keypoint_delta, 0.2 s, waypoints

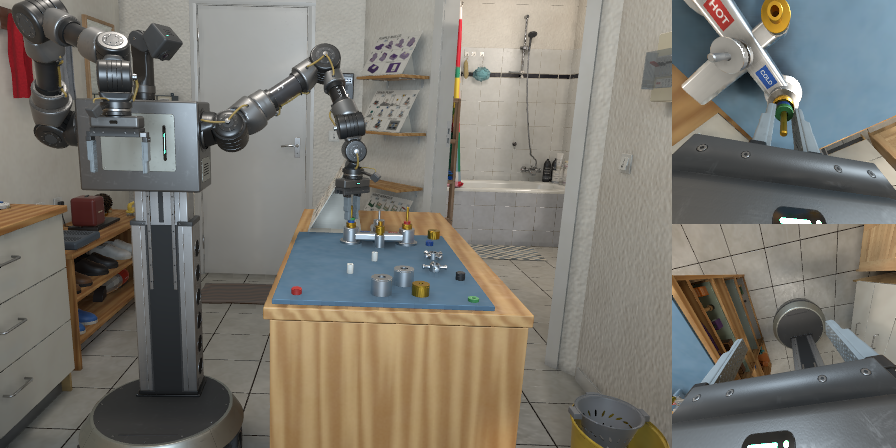R -506 147 1255, 0 100 0, -100 0 -3, 110. L 58 332 1676, -1 100 0, -75 -1 -67, 24. Base. Camera 1292, 1 21 98, 100 -3 0

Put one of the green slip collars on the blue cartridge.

R500500500 L500500500492501493508501507 B500500500
